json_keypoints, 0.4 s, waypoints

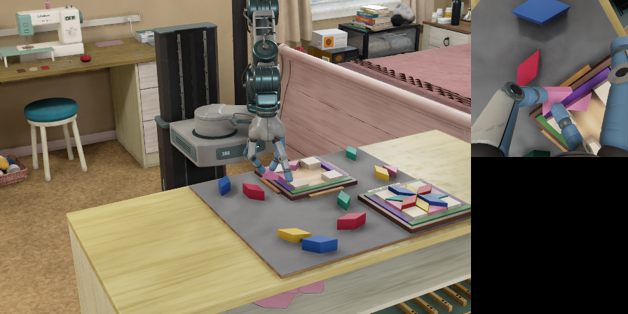R 439 -6 90, 0 0 -100, -9 100 0, 14, tips 0 -16 157, 111 0 148, 0 17 158, -109 0 150. Base. Camera 1927 -815 825, -83 40 -38, 44 90 -3
{"arm": {"points": [438.9, -6.2, 209.7, 440.4, -23.0, 89.7, 437.5, 10.6, 89.7], "thumb": [0.0, -16.2, 157.3], "index": [110.9, 0.0, 148.3], "middle": [0.0, 16.6, 157.7], "ring": [-108.6, 0.0, 149.7]}, "base": [0.0, 0.0, 0.000]}

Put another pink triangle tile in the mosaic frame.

{"arm": {"points": [426.0, 106.7, 209.7, 426.4, 97.2, 89.7, 425.7, 117.2, 89.8], "thumb": [0.0, -12.2, 155.3], "index": [110.9, 0.0, 148.0], "middle": [0.0, 10.4, 154.8], "ring": [-110.0, 0.0, 148.7]}, "base": [0.9, 0.0, 0.000]}
